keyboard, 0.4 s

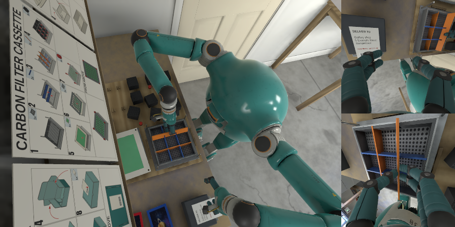R 104 930 323, 14 93 -34, -31 37 88, 0, tips 0 -8 145, 12 9 146, -12 8 147. L 245 818 44, -13 94 30, -28 -33 90, 67, tips 0 43 145, 12 -42 147, -12 -42 147. Base. Camera 1004, 10 91 41, 99 -11 0

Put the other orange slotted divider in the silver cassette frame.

R> d1 f1 s4 i9 j3 L> x1
